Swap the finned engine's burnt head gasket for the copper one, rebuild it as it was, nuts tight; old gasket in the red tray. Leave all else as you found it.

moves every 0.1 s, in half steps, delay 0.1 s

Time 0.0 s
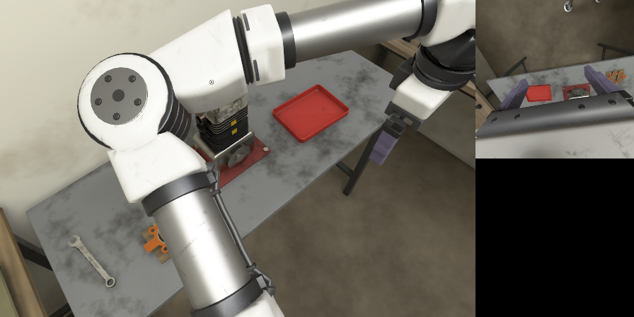C557 R560605324499600500426499433110e473561303

hold
R500494500
R500480500e500482500
R500466500e500464500
R500460500e500456500
R500468500e500466500
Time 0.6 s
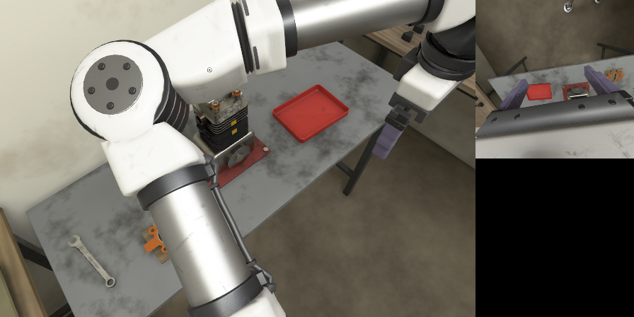C557 R560599323499600500426499433110e473555303

Re500482500
hold
R500500500
hold
hold
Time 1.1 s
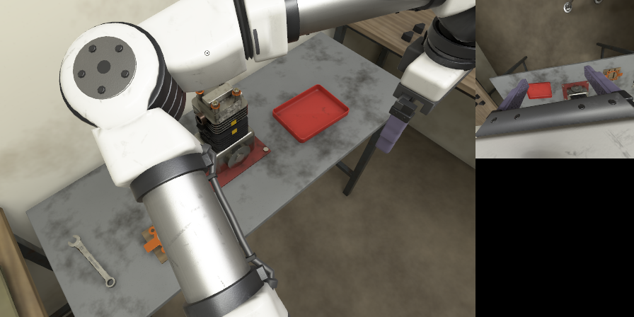C557 R560597324499600500426499433110e473553303

hold
B500499500
B500496500
B501490499
B502484498
B502478497
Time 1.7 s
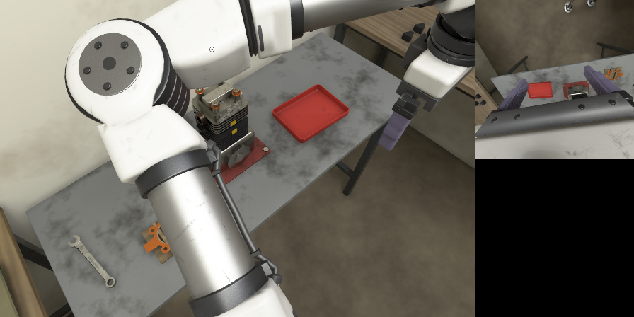C557 R562596325499600500426499433110e475553304

B502473497
B502468497
B503464497
B504461496
B504458496
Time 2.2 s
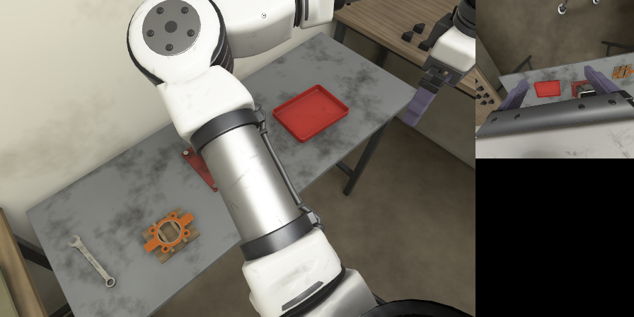C557 R574597336499600500425499433110e485553316

B504456495
B504455495
B504455495
B503455496
B503456496
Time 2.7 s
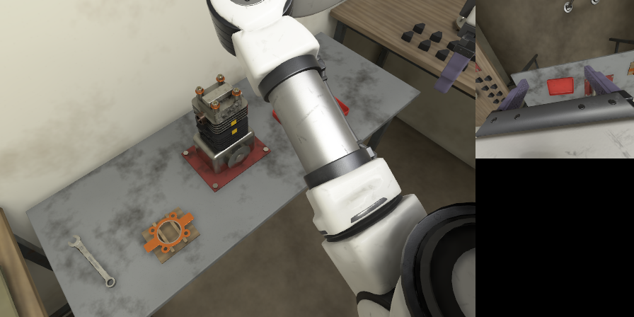C557 R591597353499600500424499435110e503553333

B504457495
B504460495
B503463496
B502468497
B502472497
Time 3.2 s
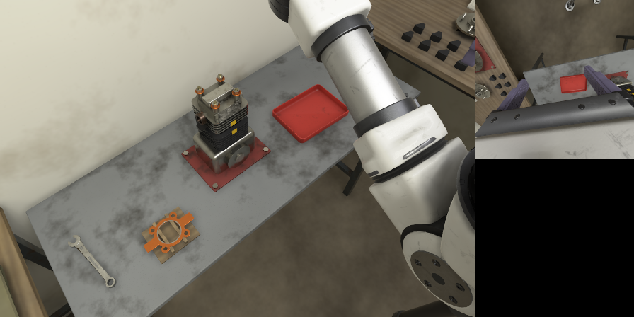C557 R609597368499600500423499436110e522553352

B502477498
B502482498
B501488499
hold
hold
